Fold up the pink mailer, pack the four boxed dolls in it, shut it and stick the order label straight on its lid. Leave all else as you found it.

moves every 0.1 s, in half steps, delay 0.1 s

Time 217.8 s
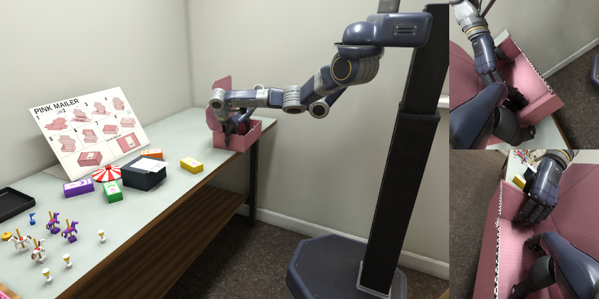C524 R519633591494600498419494441096t514484620i521605625m504604626r487605622l472604603e612596583 L505629558493599489457487411040t515480624i521426626m504426625r488426622l473424609e567572526

Rm500487502 Lm500502500e498460521
hold
Li500502499
Rt502502501m500487503 L500502500m499501499
hold
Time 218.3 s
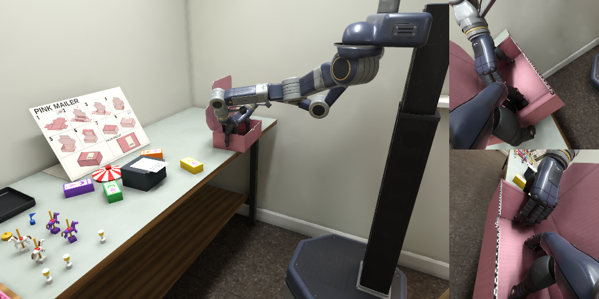C524 R519634591494600499419494441096t514484620i521605625m504604625r487605622l472604603e612596583 L505629558493599488457487411039t515480624i521426625m504426626r488426622l473424609e567564531

hold
L497500497t500498500i500500501r500505500l500505500
Rm500487503 Lt501492499i500503500m501502500
L496500496m501502500r500504500l500504500
Rm500488503 L496502496t500494499i500504499m500503500r500503500l500503500
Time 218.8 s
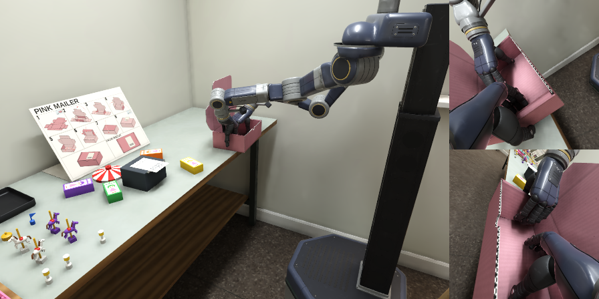C524 R519634591494600499419494441096t514484620i521605625m504604625r487605622l472604603e612596583 L505629557493599488457486411034t516476624i521427625m504427625r488429622l473428609e567564530

L499502496t500495499i500505499m500503500r500504500
L499500496t500495499i500505499m500504499r500502499l500502500
L497500497t500494499i500505500r500503499l500502500
L497500497t501493498i500505499m500503499
L497500497t501492498i500506499m500503499l500502500
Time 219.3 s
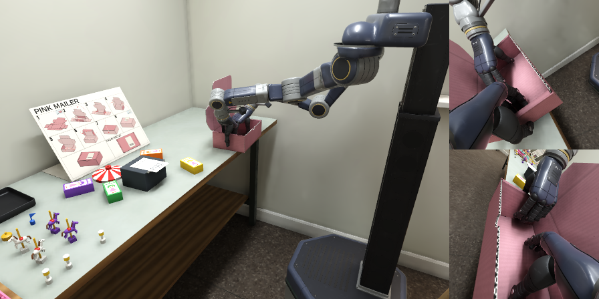C524 R519634591494600499419494441096t514484620i521605625m504604625r487605622l472604603e612596583 L505629556493599488457486411026t515472623i521430625m504430624r488432621l473431609e567565530

L496500496t501492498i500507499m500504500r500502500
L496500496t501491498
L497500494t501490498i499508498m500505499r500503499l500501500
L496502493t501489497i499510497m500506498r500504499l500502500
L496502493t501488496i499511497m500507498
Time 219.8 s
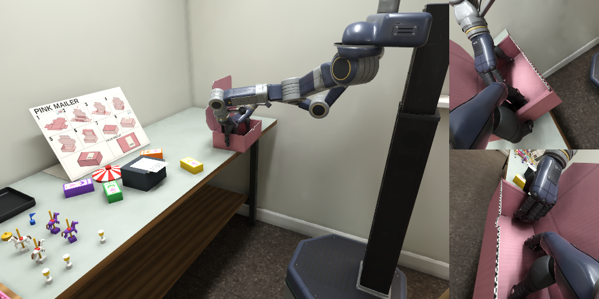C524 R519634591494600499419494441096t514484620i521605625m504605625r487605622l472604603e612596583 L505629556493599489457487411023t516469623i521431625m504431625r487432622l473433609e567565530

Lt501487496
Lt501486496i500512497m501508498
Lt501485495r501504499
Lt502484495i500513497
Rt502501500 Lt502483495m500509498
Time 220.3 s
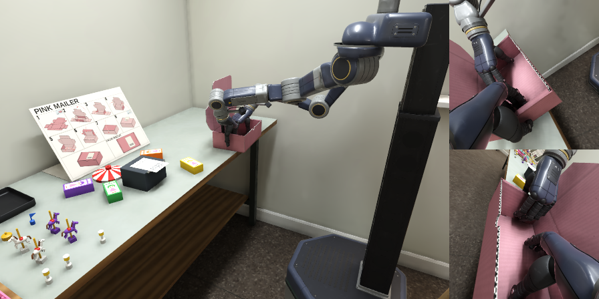C524 R519634591494600499419495441096t514484620i521605625m504605625r487605622l472604603e612596583 L505629556493599489457487411022t515468623i521431625m504431625r487433622l473435609e567565530

Lt502482494i499514496m500509497r500505499
Rt502501501 Lt502481493i499515496m500510497l500501500
Lt502481493i499515496r500505499l500502500
L497500497t502480492i500514496m500509497
Rm499489504 Lt502480492i500514496m500508497r500504499l500502500
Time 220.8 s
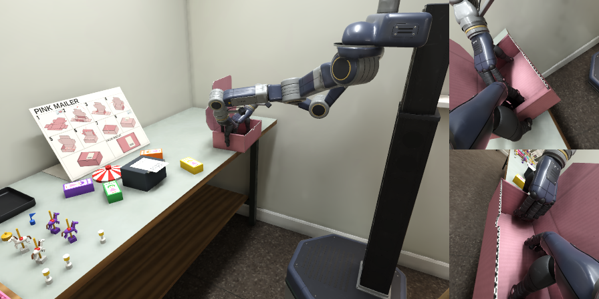C524 R519634591494600499419494441096t514484620i521605625m504604625r487605622l472604603e612596583 L504629555493599488457486411014t515464622i521436625m504436624r488436621l473436609e567565530

Lt503480492m500508497r500504499
Lt503481492i499512496m501505499r500501500l500502500
Lt503479491i499513496m501505499r500501500l500502500
Lt503478490i499513495m500506498l500502500
Lt503476489i499515495m500507498r500502500l500503500
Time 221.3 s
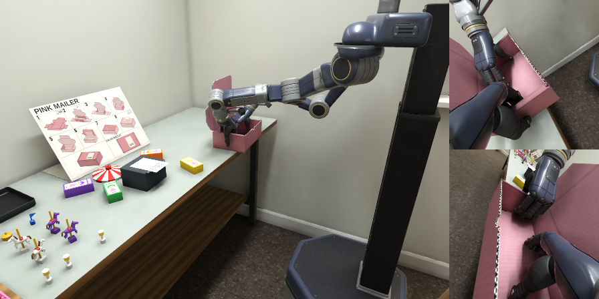C524 R519633591494600499420494441096t514484620i521605625m504604626r487605622l472604603e612596583 L504629554493599488457486411005t516460622i521441624m504440624r488440620l473439609e566565530

Rm500490502 Lt503474488i499516494m500508497
Lt504473487r500502499
Lt504471486i500517493m501509497r500503499l500502500
L501506507493500504500t504470485i500518492m501510496
L501510507484500506500
L503510506487500506500t504468483i498519492m500510495
Rm500490503
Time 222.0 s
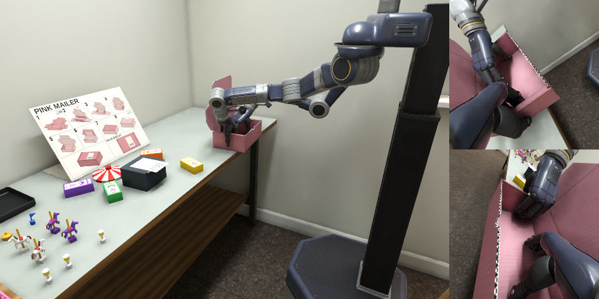C524 R519634591494600499419495441096t514484620i521605625m504604625r487605622l472604603e612596583 L504629555490598483458480412004t516461623i522442624m505442624r487442620l473443609e567565530

L501506501501500499500t503472487i499515495m500508497
L499502501504500496500t502479491i500511496m500506498r500501500e496492501
Rt503502501 L499500501504500496500t501492497i500504498m500502499
L501498501t500499500i499500500m500501500r500501500
L501488501500498500500t500501500i499499500m500499500r500499500l500498500
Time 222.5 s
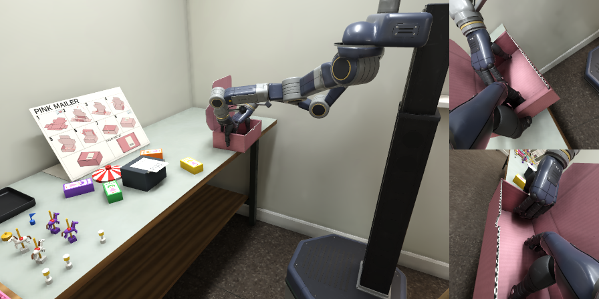C524 R519634591494600499420495441096t514484620i521605625m504604625r487605622l472604603e611596583 L504629555491598483458481411005t516462623i521442625m504442624r487442621l473443609e567564530

L500476503t500499499m500500499l500499500
L500466503500496500500t500500499i500499499m500499499r500498500l500498500
L500460500500494500500t500501499i500498499m500497499r500497500l500497500
L500454500499494501500t500509500i500492500m500491501r500492500l500492500
L499452499497492500500i500495501m500495501r500495501l500492500
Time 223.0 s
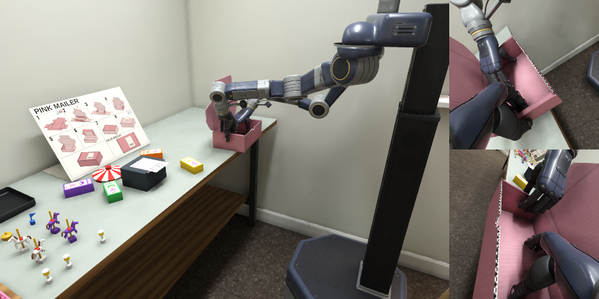C524 R519634591494600499420495441096t515484620i521605625m504605625r487605622l472604603e612596583 L504620555491598483461481410012t515466623i520439624m504439623r487439621l473439609e569561533

Rt502501501 L497454494499492499500t500511501i500492501m500492501r500491501l500490500e501476510
L495458488499494501500t500505501i500496501m500496501r500495501e501476510
L494470484499496501500t500506501i500493501m500493501r500492500l500491500
L491482481499496499500t500503500i500497500m500497500r500497500l499496500
L491498481t500505500i500495500m500495500r500495500l499495500
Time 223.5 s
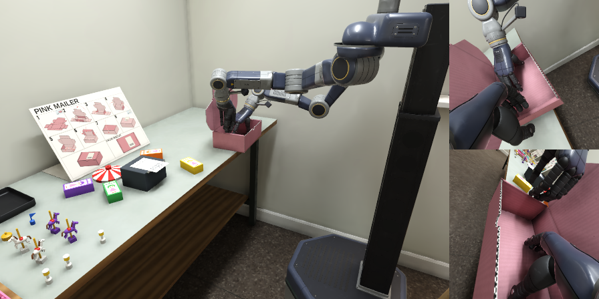C524 R519634591494600499420495441096t515484620i521605625m504605625r487605622l472604603e611596583 L504610553491598482466480408033t515478624i521430626m504429625r487428622l473427609e570557535

L494512487l500497500
L496522496
L497526500
L500526500
L499526496
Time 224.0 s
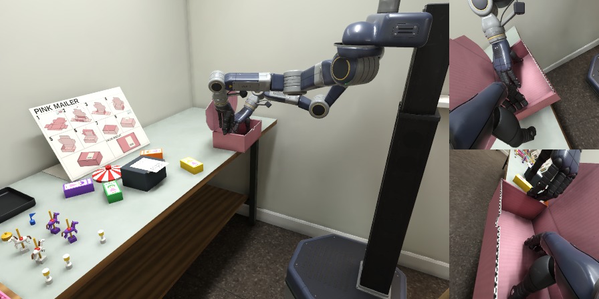C524 R519634591494600499420495441096t515484620i521605625m504605625r487605622l472604603e611596583 L502612550492598482467480408041t515482624i521425626m504427623r487424622l473422609e568559533

L497526494m500496503
L496526493m500494504
L498526491
Lm500491506
Lm500489507
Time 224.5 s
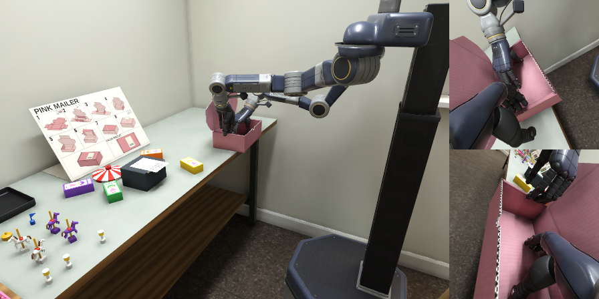C524 R519634591494600499419495441096t514485620i521605625m504605625r487605622l472604603e611596583 L503614551492598483466482408040t515482624i521425626m504430621r487424622l473422609e568559533

Lm500488508
Lm499487508
Lm499486507
Rm501488502 L496524490m499484507
L496504490m499483507
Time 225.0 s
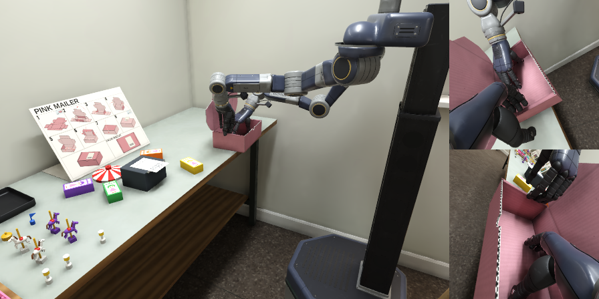C524 R520633591494600499419495441096t514485620i521605625m503605625r487605622l472604603e611596583 L503613551492598484467482407040t515482624i521425626m504430623r487424622l473422609e568559533

L496484490494498497500t500502500i500497500m500479507r500497500l500497500
L495480486502484493500t500504500i500496500m500479503r500496500l500496500e494480505
Rt503502501 L492480480509466486500t500501500i500498500m500494499r500499500l500499500
L493480474516456482500t500506500i500494500m500502497r500495500l500496500
Rm500490503 L491482473518456481500t500509500i500491500m500503497r500491500l500492500
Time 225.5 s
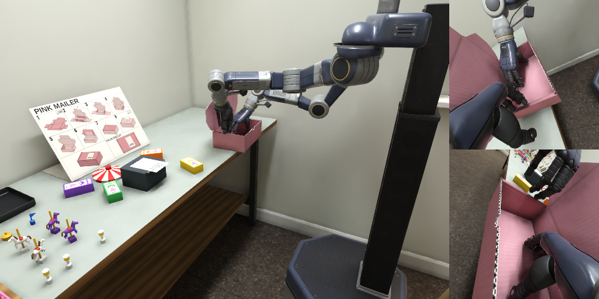C524 R519634591494600499419495441096t515483620i521605625m504604625r487605622l472604603e611596583 L502609548499599486478486404055t515485624i521422626m504409629r487421622l473419609e567556534

Rt502502501 L493484474516456482500
Rm500490504 L493484474516456482500t500504500i500497500m500501499r500497500
L493484474516456482500t500506500i500495500m500496499r500495500l500496498e487476501
L493486474516456482500t500503500i500497500m500498500r500497500l500497499
L491486476516456482500t500507500i500493500m500493500r500493500l499493497
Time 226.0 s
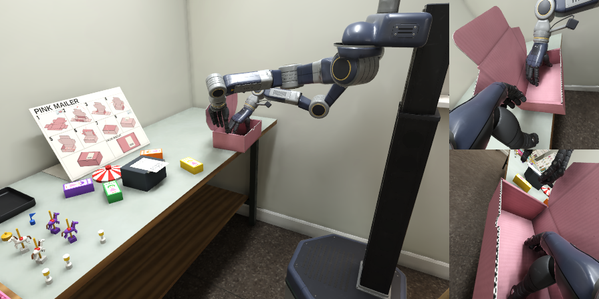C524 R519634591494600499419495441096t515484620i521605625m504605625r487605622l472604603e611596583 L501604541518598506519503402067t515494624i521412626m504412625r487412622l473410609e564551534

L491488476517456480500t500504500i500496500m500497500r500496500l499495498
L487488480518456481500t500508500i500492500m500492500r500492500l499493497
Rm499489503 L482490484516456482500t500504500i500496500m500496500r500496500l499495498
Rt501501501 L479490489516458482500t500507500i500494500m500493500r500493500l499493497e493474501
L475492496516458482500e493472501
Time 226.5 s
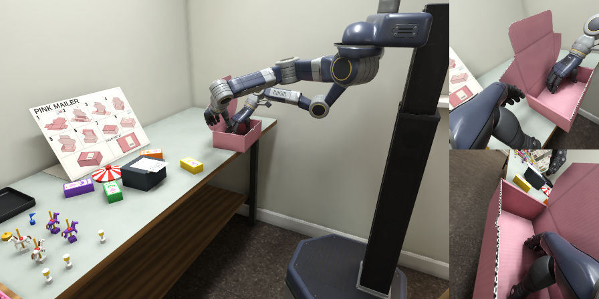C524 R519633591494600499419495441096t515484620i521605625m504605625r487605622l472604603e612596583 L498600536527591532559511420087t515504625i521402626m504403626r487402622l472403606e561546534

L466496504516456482500t500505499i500495499m500494500r501494500l500495497e496476501
L461498514516456482500e494476500
L466504531515460484500t501503499i500496499m500496500r500496500l500496498
Rm500490503 L475510547513464485500
L495516556509478492500
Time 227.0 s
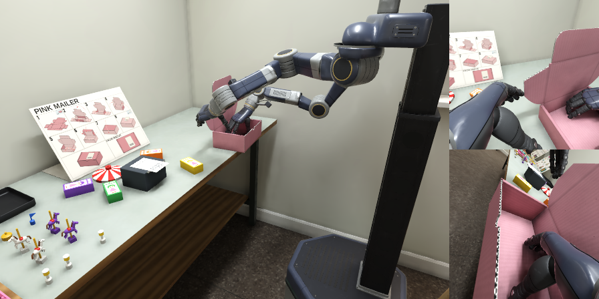C524 R519633591494600499420495441096t514484620i521605625m504604625r487605622l472604603e611596583 L489598540524579557587508452096t515510623i521396625m504395626r488394622l472399604e560539534

L512518552503492497500t500501500
L522512524
L526506496499500501500
L532502482500498503500e521496508
L539504483501496504500e529494511
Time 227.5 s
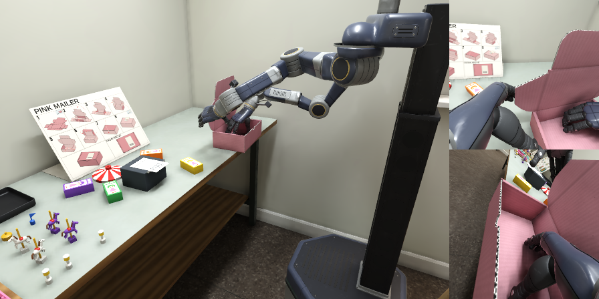C524 R519633591494600499419495441096t514484620i521605625m504604625r487605622l472604603e611596583 L492601548520576562592506462096t515512623i521395625m504394626r487393622l472396602e567539537

L544504489503496506500e536494513
Rl499500500 L548504499503496506500
Rm500490502 L549502512503496506500i501498500
L550504522503494506500
L544504533504494507500
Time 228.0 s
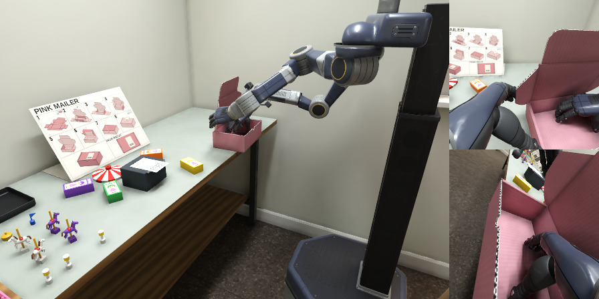C524 R519634591494600499419495441096t514484620i521605625m504604625r487605622l472603603e612596583 L504602547514575564593512466096t515512623i520393624m504394626r487393622l472396602e578538541

Rm500491503l499500500 L539504543504496507500e558490507
L529504549503496506500i503504502e549486504
Rl500499501 L519504553503496506500i503505503e545490502
Rt502502501 L509504551503498506500i503507503
Rl499500500 L499504550503498506500
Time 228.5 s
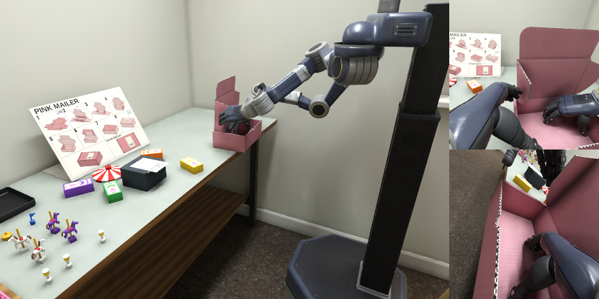C524 R519634591494600499419495441096t514483620i521605625m504604625r487605622l472603603e611596583 L512603557505574567595518473096t515512623i520391623m504394626r487393622l472396602e594535542

Rl500501499 L489504545503498506500i503504502
L483504537501498504500i502502501
L477502529501498501500
L473502524501498501500i500499500e487500501
L475502517i500497499e484498501
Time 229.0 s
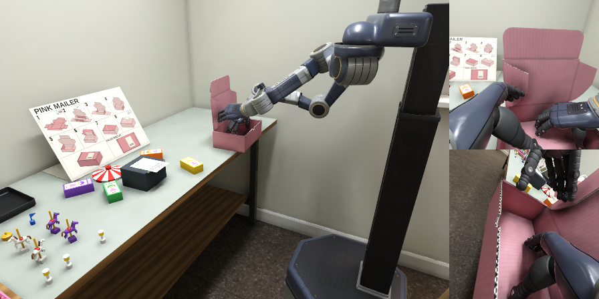C524 R519634591495600499419495441096t514484620i521605625m504605625r487605622l473600604e611596583 L510603568500573568594522476096t515512623i523398626m504394626r487393622l472396602e597536542

L481500512e487496501
L488500505i499497499
Rm500490504 Lm501498499
Li499498499r500500499
Li499498499
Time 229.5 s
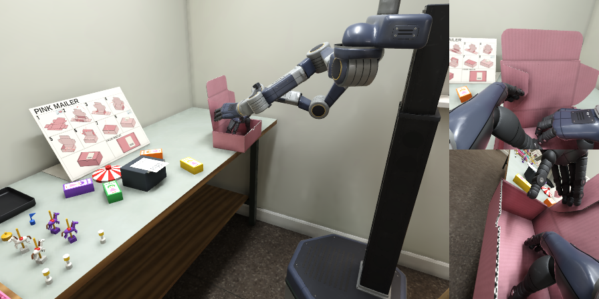C524 R519634591494600499419495441096t514484620i521605625m504605625r487605622l473600604e611597583 L506603570500573569594523476096t515512623i522396625m504395626r487393622l472396602e594536542

hold
Rm500490503 Lm500497500
Li500497499
hold
Rm500490502
Lm500497499
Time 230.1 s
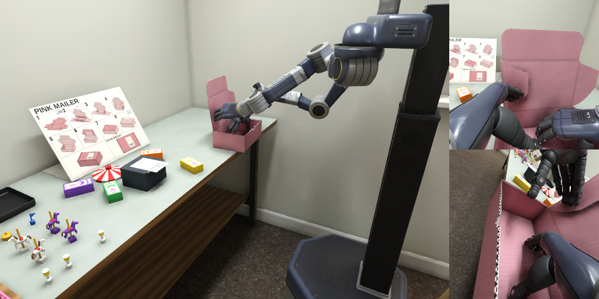C524 R519633591494600499419494441096t514484620i521605625m504605626r487605622l473600604e611597583 L506603570499573569594523476096t515512623i521395625m504394626r487393621l472396602e594536542

hold
L497502500
hold
Lm500497499
Li500498499
Lm500496500
L500502497
L519500482i500498499m499496500
Rm499490503 L538500465497502497500
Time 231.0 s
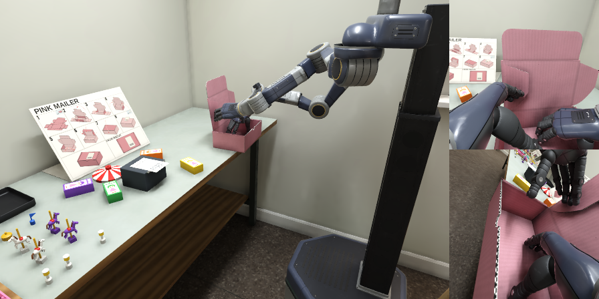C524 R519634591494600499419495441096t515484620i521605625m504605625r487605622l473601604e611597583 L507603570499573569594523476096t515512623i521397625m505393625r487393621l472396602e594536542

L533498451497504494500m499499500e504496499
R511536498 L517498447499506493500i500495499m500501500e482494501
R507518499502500493500 L498498445496508493500i501494498m500503500
R503496500501500499500m500490503 L488498443496508493500
R503460500501500499500m500491502 L491490427497504494500i500499500
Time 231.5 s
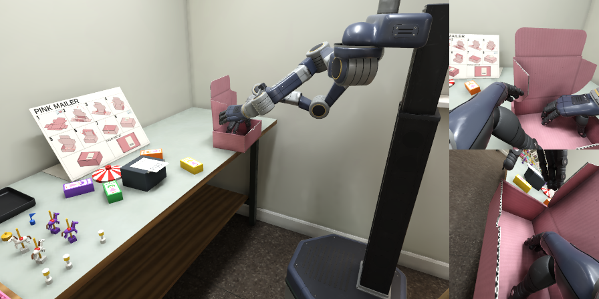C524 R519633591494600498420494441096t514484620i521605625m503604626r487605622l473601604e612596583 L512603556506575566594518471096t515512623i521394624m504393625r487393621l472396602e594536542

R509422498t502500500i500501500m500496501r500501500l499504498 L501482412499504499500t500499500i500502500m500502500r500501500l500501500e451506496
R517394501499506499500t500502502m500507499 L510482440491512505500e468512494
R525388510493512498500t499503502m501509498 L515494484480524510500t500498500r500501500e501518499
R535414530482522498500m501508498 L517500509474530513500t500499500e520520501
R544450549475532496500 L518502514474530516500i500497499m500502500r500502500l499498499e521516500
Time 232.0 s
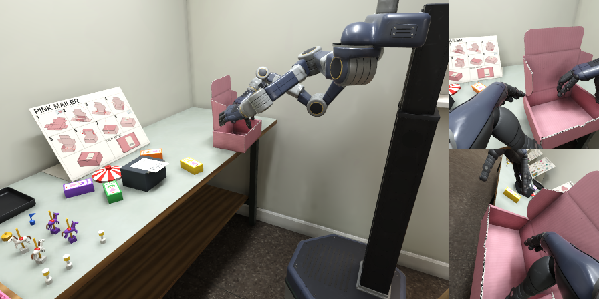C524 R524609594494600493414491449096t516488623i521605625m504605626r487606622l472605602e611594586 L513600543512583554587517454096t515510623i521399626m504395625r487395621l473400604e588540542

R550472557472536496500 L518500514474530516500i500497499e523518498
R551480556470538497500 L517500509475528514500t500499501i500498499m500502500r500502500e527520500
R551482553473538497500 L517502509475528514500e526520498
R551482553473538497500 L516502512474530516500t500498501i500499499m500502500r500501500l500499500e524518497
R550482555472538496500 L518502514472530514500
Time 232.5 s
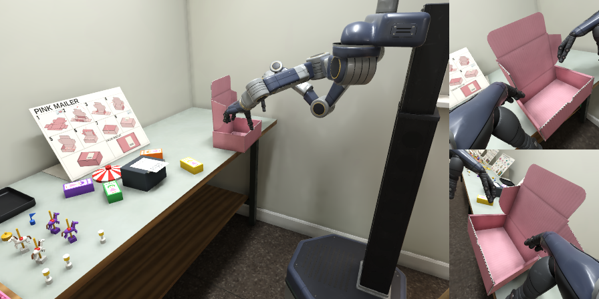C524 R537603607490595472403484482096t515488623i521605625m504606626r487606622l472605602e617597587 L517601545511594531570515431095t515510624i521401626m504397625r487397621l472399604e594544542

R546482556472538496500 L518502514474528513500t500498500m500502500r500502500l500501500
R527484554473536497500 L518504519475528514500t500495501
R503486554473536497500 L516506526475528514500t500499500l500498499
R468490557473538497500 L509508546480524513500t500497501m500502501l500500501
R438496554473538497500 L504514567487518509500t500492502i500498500m500503501l500501501e519506497
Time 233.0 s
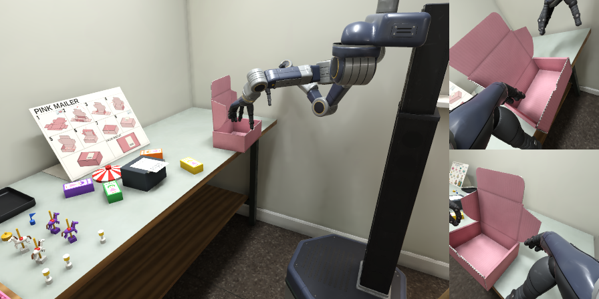C524 R543598622478585452403487522096t515488623i521605625m504606626r487606622l472605602e620597589 L521603551503600505547503412089t515506625i521403627m504399625r487399621l472398603e603549540

R424502529476534497500 L495520580493510504500t500501500i500495499m500501500
R423508502480528499500 L486526586t500496500i500497499m500501500
R442514472490518501500 L471546569t500490501i500503501m500502500
R464516452 L464564549t500481501i500507501m500505500e456526497
R482510462 L469580525t500508499i500497499m500498500e459532494
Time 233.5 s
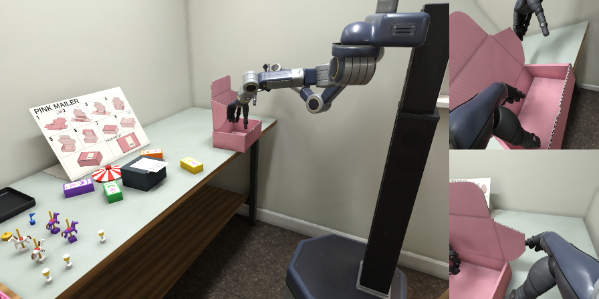C524 R524601623466576445412495547096t515488623i521605625m504606626r487606622l472605602e613595588 L516614573500600499541499409073t515492627i521405627m504404626r487399621l472400605e599554539

R494502484 L480588510i500495498e468540489
L489580502e479540486
Ri500502499 L494564500e484532488
L499538499t500502499
R502498496i500501499
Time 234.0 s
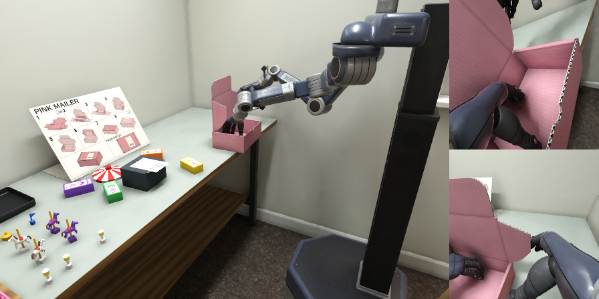C524 R523601622466576445412494547096t515488623i521604625m504606626r487606622l472605602e613595587 L513632575500600500541500409091t515506625i521400625m504400626r487399621l472400605e594561537

hold
Ri501504498
hold
Ri501506498
Ri501506498 L500500494m500499499
R500498494 L500498492
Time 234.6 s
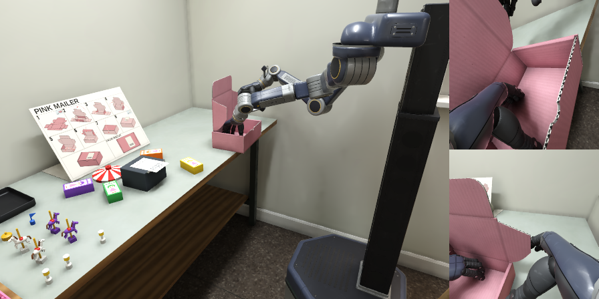C524 R523601622466576445412494547096t515488623i521605625m504606626r487606622l472605602e613595587 L513633575500600500542500409092t515507624i521400625m504400626r487399621l472400605e594562537

Ri499500500
hold
R500498497
Ri500499500 Lm500500501
R503498497 L500500497
R514498495 L500514497
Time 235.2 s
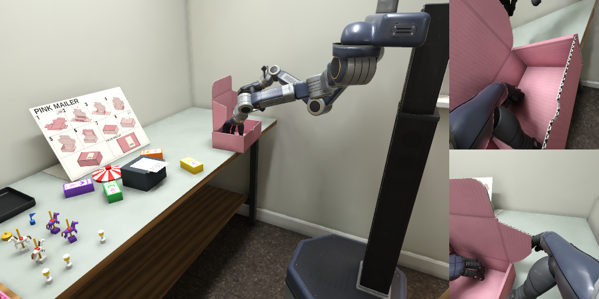C524 R523601621466576445412494546096t515488623i521605624m504606626r487606622l472605602e613595587 L513633574500600500542500409092t515507624i521400625m504399625r487399621l472400605e594562537

R529498493 L502528496
R537498488501502501500 L503530494
R538502482501504504500 Ll499499499
R532504470501504504500
R529504463501504504500 Ll499498499
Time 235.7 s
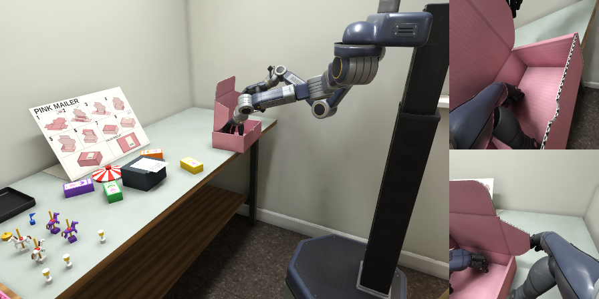C524 R531601619464576446413492548096t515488623i521606624m504606626r487606622l472605602e618599583 L513633575499600501542502409092t515508624i521400625m504401624r487399621l473401605e594564536

R522504453503506506500 Lt501498501
R514502447504506507500i502498501 Lm500497502
R503502443503504506500 Lt501497501l499496498
R491502440503504506500i502496501 Lm500496502l499496498
R481504444503504506500i502495501 Lt501497501l499496498
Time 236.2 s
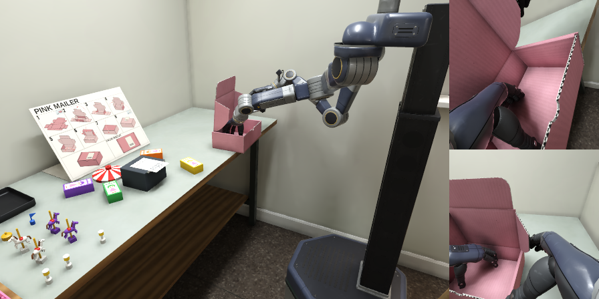C524 R536602607456575451416486553096t515488623i520608623m504606626r487606622l472605602e628606572 L513633575498600501542502409092t515508624i521400625m504401624r487399621l473402606e594564536

R471504451503502506500i502495501 Ll498496498
R465504462503502506500i502493502 Lm500496502l498496498
R462504470504504504500i502493502 Ll498496498
R460506477503504503500i502493502 Lt501498500l498496498
R460506485501502504500i502494502
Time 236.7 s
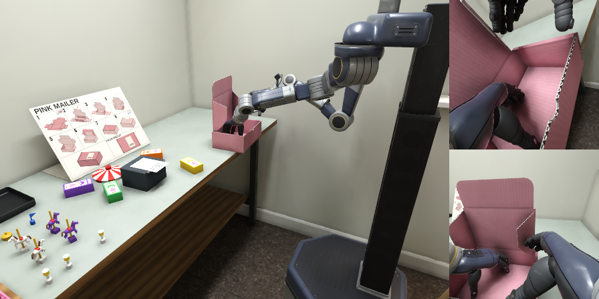C524 R529602596450574455420480557096t515488623i521600625m504606626r487606622l472605602e632607566 L513633575498600502542502409091t515506625i521400625m504400625r487399621l473400605e594564536

R461504495501502504500i501495501
R462502503i500496501 Lm500496501
R470502506i499502500
R478502506i499510498m500501499
R487502504i499511497
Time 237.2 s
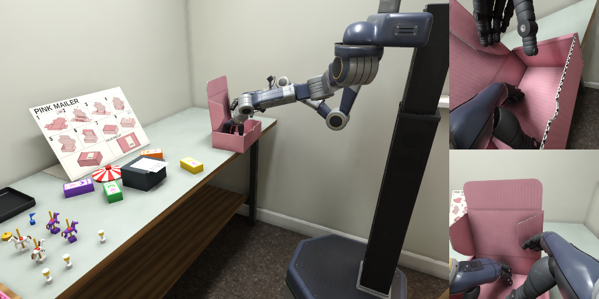C524 R520603595447573456421478558096t515488623i522594627m504605626r487606622l472605602e628606568 L513633575498600502542502409092t515507624i521400625m504400625r487399621l472399604e594564536

Ri500508498m499503499 Lm500495501
Ri500506498 Ll499499499
Ri500505498m500501500
Ri500505498 Ll499500500
Ll498496498
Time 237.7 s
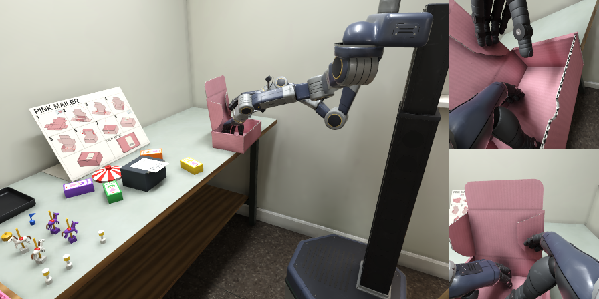C524 R518603595447573456421478558096t515488623i521603625m504607625r487606622l472605602e627606568 L513633575498600502542502409092t515507624i521400625m504400625r487399621l472398603e594564536

Ri500505498m500499500 Ll498497498
Ll499499499
Ri500503499 Ll499498499
Ri500499500 Ll500502501
Ri500497501
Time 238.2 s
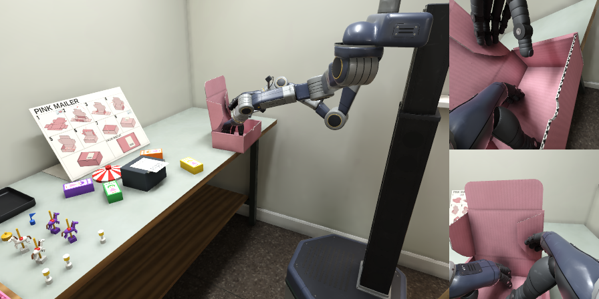C524 R518603596447573456421478558096t515488623i521606623m504606625r487606622l472605602e627606568 L513633574498600502542502409092t515507624i521400625m504400625r487399621l472398603e594564536

Ri500496501 Ll500503501
Ri500496501 Lt501497501l500500501
Ri500496501 Lm499494501
Ri500501500
Ri500504500m500502500
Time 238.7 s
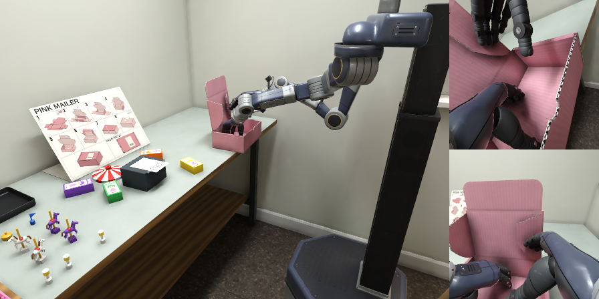C524 R518603596447573457422477558096t515488623i521600625m504605625r487606622l472605602e627606568 L513633575498600502542502409092t515507624i521400625m504400625r487399621l472399604e594564536

Ri500505499
Ri500504499m500502501
Ri500504499
Ri500504499
Rm500501500 Lm499493501
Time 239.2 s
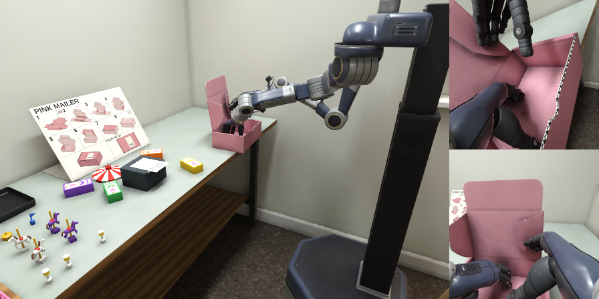C524 R518603596447573457422478558096t515488623i521603625m504606626r487606622l472605602e627606568 L513633575498600502542502409092t515507624i521400625m504400625r487399621l472399604e594564536

hold
Rm500500499
hold
Ri500503499
Lm499493500
hold
Ri501503499
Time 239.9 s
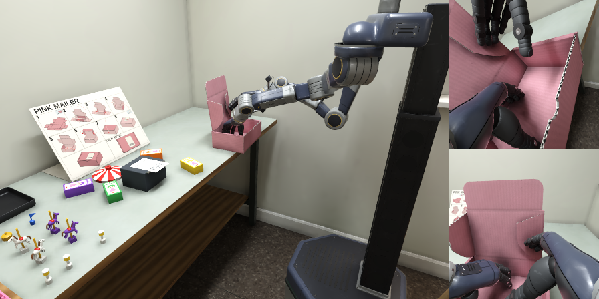C524 R518603596447573456421478558096t515488623i521605625m504607625r487606622l472605602e627606568 L513633574498600502542502409091t515506625i521400625m504400625r487399621l472399604e594564536

hold
hold
Ri500503499
hold
Lt500498500
Ri500503499
hold
Lm499493501
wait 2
Lm499492501
Lt501497501
R501500499
R516496496500500497500 Lm499492500
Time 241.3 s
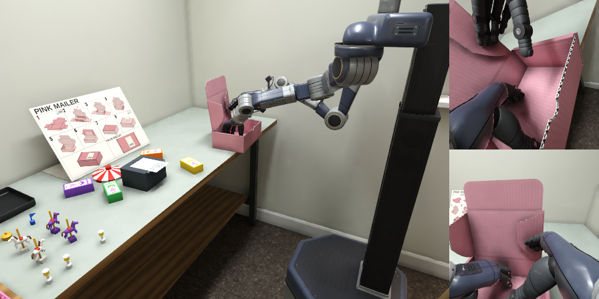C524 R518603595447573456421478558096t515488623i521606624m504607625r487606622l472605602e627606568 L513633574498600502542502409092t515507624i521400625m504400625r487399621l472399604e594564536

R528494498499498496500
R538492512497496494500i501502499
R543492526496494493500
R538494539496494493500
R536492548497494494500i500502499 L502524496
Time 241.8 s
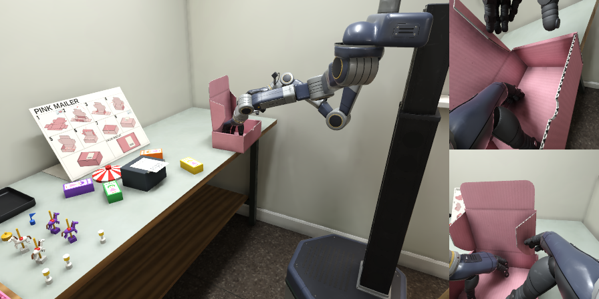C524 R528601599452574454419482556096t515488623i521605624m504607625r487606622l472605602e629606568 L513633574498600502542502409091t515506624i521400625m504400625r487399621l472400604e594564536

R551488556i500501499 L501510499500500500500
R567482555504498496500 L503498503503494503500t500499501
R568478536517498492500 L507494510506474503500m499493499e531486504
R563478516527500489500 L512492513506458503500t501494501i500503501m501501500e546478506
R562482508535502487500i500504499 L516492515506452503500t501487502i500507502m501506501e548476505
